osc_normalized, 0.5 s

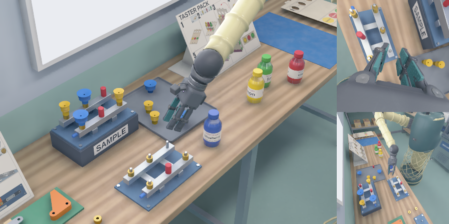R 769 181 955, 37 28 -89, 62 -79 1, 31. Camera 268 1371 1996, 32 -72 -61, -92 -40 0

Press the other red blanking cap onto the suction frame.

[0.132, -0.715, -0.105, 0.001, 0.008, 0.000, 0.45]
